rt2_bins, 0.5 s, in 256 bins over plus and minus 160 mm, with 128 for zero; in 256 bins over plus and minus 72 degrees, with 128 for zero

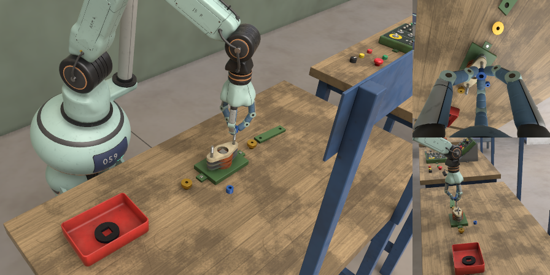R 425 134 122, 1 1 -100, 99 -15 1, 14, tips 0 -14 146, 12 7 146, -15 8 146. Base. Camera 911 -649 791, -47 63 -61, 78 62 5

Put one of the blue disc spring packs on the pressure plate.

0 129 128 123 125 129 128 254 128 128 128 128 128 128 128 128 128 128 128 128
